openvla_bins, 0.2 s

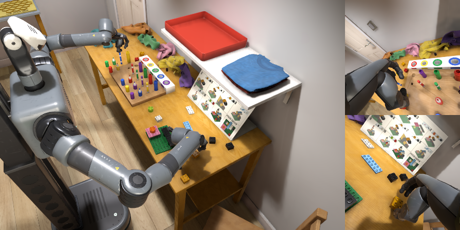R 112 170 1218, 0 69 73, 82 -41 39, 44, tips 17 16 123, 26 77 124, 6 77 124, -13 40 67. L -304 -397 1500, -1 69 72, -32 68 -66, 13, tips 17 -26 107, 26 -67 109, 6 -44 75, -13 -40 67. Base. Camera 1045, 1 -69 -72

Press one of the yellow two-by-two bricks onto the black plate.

128 128 128 128 128 128 118 128 128 128 128 128 128 128 128 128 128 128 128 128 128 128 128 128 128 33 128 128 128 128 128 128 128 128 128 128 128 128 128 128 128
